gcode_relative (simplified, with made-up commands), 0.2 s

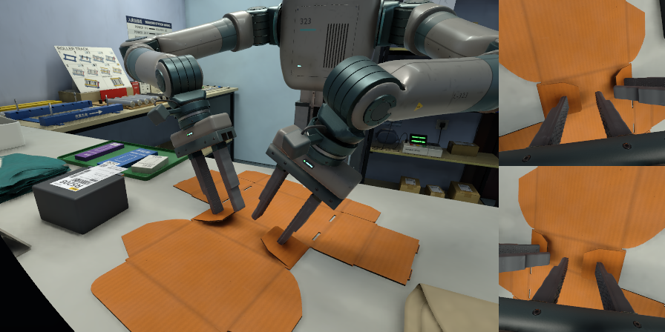R 670 -54 38, 10 43 -90, -20 -87 -44, 50. L 693 47 38, -10 -43 -90, -21 -87 44, 50. Base. Camera 1093 171 311, -86 -36 -37, -40 92 2

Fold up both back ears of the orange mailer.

T1 G91 G1 X-3.3 Y-15.6 Z14.5 A-5.8 B1.5 C-0.5 S50.1
T2 G91 G1 X3.4 Y16.1 Z14.5 A5.9 B-1.6 C-0.1 S50.2
